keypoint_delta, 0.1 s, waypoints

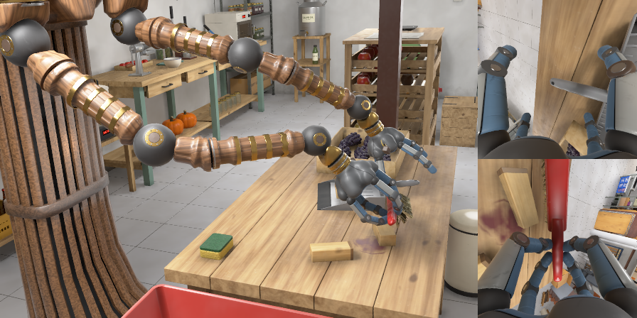R 375 600 1285, 69 71 -13, 35 -49 -79, 25, tips 0 -24 175, 21 5 174, 4 21 174, -21 -3 174. L 533 638 1669, 56 82 -9, -68 40 -61, 195, tips 0 109 179, 110 0 179, 0 -110 179, -109 0 179. Camera 721, -2 32 95, 100 5 0

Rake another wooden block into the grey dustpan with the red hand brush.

R511513473510489486498505511t502526482i476476483m477476483r527522481 L501500500497499501499500500t500500500r499500500
